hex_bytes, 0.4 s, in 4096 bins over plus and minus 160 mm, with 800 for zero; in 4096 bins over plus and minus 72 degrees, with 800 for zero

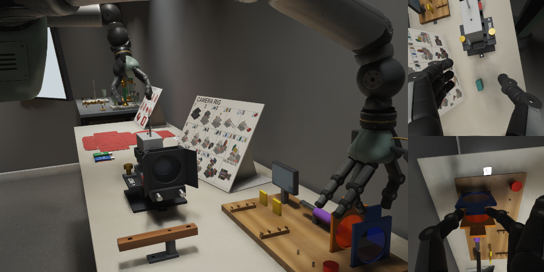R 305 286 655, 0 100 0, -94 0 -35, 39, tips 0 -31 145, 23 100 131, 0 25 147, -23 103 129. L -246 127 1266, 24 88 -41, -97 21 -12, 80, tips 0 49 145, 23 -48 147, 0 -48 147, -23 -48 147. Base. Camera 406, -1 21 98, 100 5 0

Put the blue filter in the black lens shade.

7FF7FB82D800800800DF38008C97B88007DB8178006D277C8007E28208008008008008008005C9800800800800800800800800800800800800800800800
